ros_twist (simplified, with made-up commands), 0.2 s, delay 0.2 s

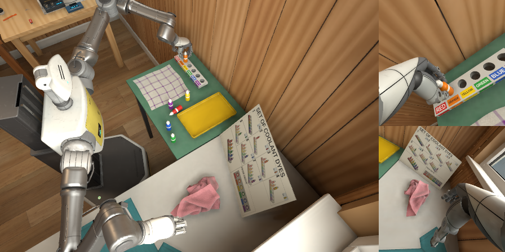R 377 -559 233, 0 0 -100, 100 0 0, 104, tips 9 -10 133, 25 112 135, 7 113 135, -11 113 131. L 649 376 72, 0 0 -100, -94 -34 0, 18, tips 16 -33 134, 26 -68 136, 6 -66 135, -11 -47 60. Base. Camera 444 -666 1154, 10 46 -88, 98 -22 0

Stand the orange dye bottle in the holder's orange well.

right_twist: {linear: {x: 0.000, y: 0.000, z: 0.000}, angular: {x: 0.00, y: 0.00, z: 0.00}}
right_gripper: {position: 0.104}
right_thumb: {thumb_x: 0.000, thumb_y: 0.000, thumb_z: 0.000}
right_index: {index_x: 0.000, index_y: 0.000, index_z: 0.000}
right_middle: {middle_x: 0.000, middle_y: 0.000, middle_z: 0.000}
right_ring: {ring_x: 0.000, ring_y: 0.000, ring_z: 0.000}
left_twist: {linear: {x: 0.000, y: 0.000, z: -0.020}, angular: {x: 0.00, y: 0.00, z: 0.00}}
left_gripper: {position: 0.005}
left_thumb: {thumb_x: 0.000, thumb_y: 0.045, thumb_z: 0.013}
left_index: {index_x: 0.006, index_y: -0.028, index_z: 0.010}
left_middle: {middle_x: 0.000, middle_y: -0.016, middle_z: 0.006}
left_ring: {ring_x: 0.000, ring_y: 0.000, ring_z: 0.000}
cmd_vel: {linear: {x: 0.000, y: 0.000}, angular: {z: 0.00}}
